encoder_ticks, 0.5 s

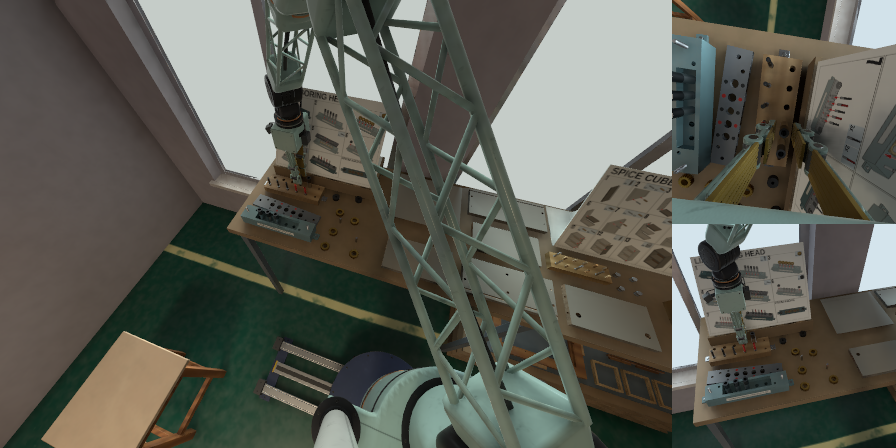R joints -44 51 91 0 38 -46, 647 598 83, 0 0 -100, 100 1 0, 32. Torso joints 225. Base. Camera 46 233 781, 52 18 -84, 33 -94 0
1546,2632,3079,2047,2482,1520,32,225,0,0,2048

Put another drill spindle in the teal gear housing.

1546,2633,3080,2046,2479,1520,0,225,0,0,2048
